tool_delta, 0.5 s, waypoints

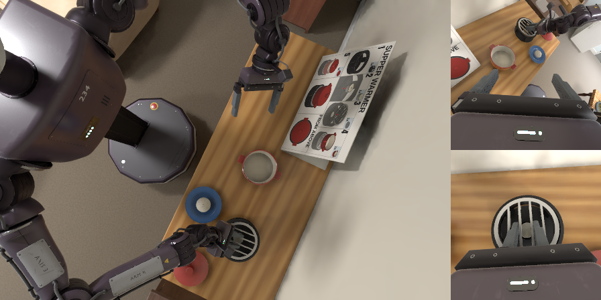R 49 1030 -237, 62 74 -24, -37 1 -93, 28. L 85 787 184, -14 68 -72, -92 -36 -16, 110. Camera 1099, 0 100 9, 100 0 0

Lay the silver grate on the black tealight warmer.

R498501502500500500515 L500500500500500500500
